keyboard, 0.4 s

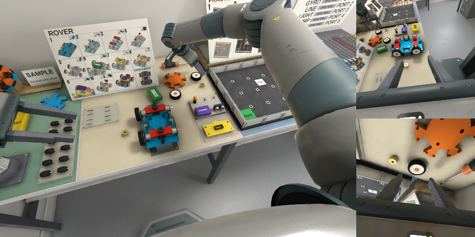R 100 533 716, 47 82 32, -56 0 83, 76. L -303 392 263, 79 57 22, 27 0 -96, 70. Base. Camera 587, 0 80 60, 100 0 0

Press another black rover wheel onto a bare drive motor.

R> f26
